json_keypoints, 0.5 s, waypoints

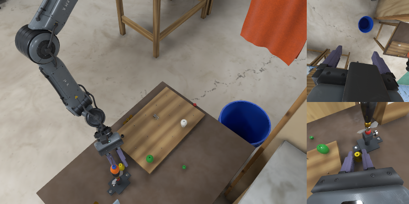R 364 -546 20, 80 -20 -57, -24 -97 0, 27. L 541 374 592, 0 0 -100, 0 -100 0, 94. Base. Camera 710 -742 1040, -37 40 -84, 74 68 0
{"right": {"points": [268.8, -521.5, 89.0, 370.0, -522.7, 20.3, 358.7, -568.3, 20.5]}, "left": {"points": [540.7, 373.9, 711.6, 540.8, 316.9, 591.6, 540.8, 430.9, 591.6]}, "base": [0.0, 0.0, 0.000]}

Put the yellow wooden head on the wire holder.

{"right": {"points": [270.1, -541.4, 240.3, 370.4, -533.3, 171.8, 365.3, -574.1, 171.8]}, "base": [0.0, 0.2, 0.000]}
